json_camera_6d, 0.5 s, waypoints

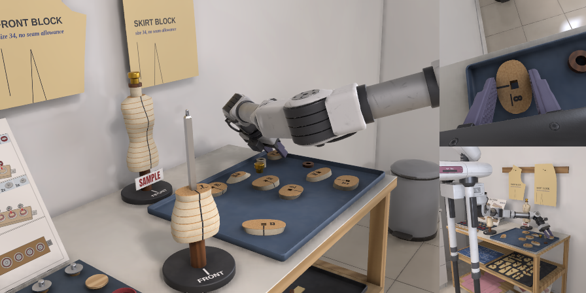R 164 14 1315, 52 49 70, 73 17 -66, 42. Base. Camera 1213, -5 -95 -30
{"arm": {"position": [0.164, 0.014, 1.315], "rotation": [0.443, -0.855, 0.271, 0.729, 0.167, -0.664], "gripper": 0.042}, "base": [0.000, 0.000, 0.000]}

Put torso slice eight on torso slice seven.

{"arm": {"position": [0.130, -0.041, 1.177], "rotation": [0.105, -0.889, 0.446, 0.977, 0.008, -0.213], "gripper": 0.039}, "base": [0.000, 0.000, 0.000]}
